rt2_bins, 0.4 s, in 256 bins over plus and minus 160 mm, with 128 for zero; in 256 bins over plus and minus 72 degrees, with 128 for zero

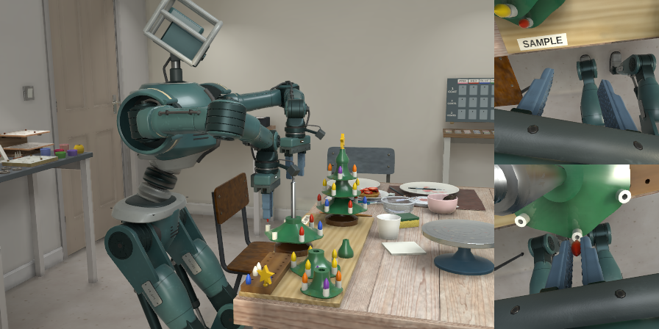R 338 -76 116, 0 0 -100, 1 -100 0, 12. L 356 173 184, 0 0 -100, -33 -94 0, 55. Base. Camera 787 -1558 535, -32 93 -18, 95 32 -2

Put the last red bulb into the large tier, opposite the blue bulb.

0 128 127 123 128 128 128 237 128 128 128 128 128 128 128 128 128 128
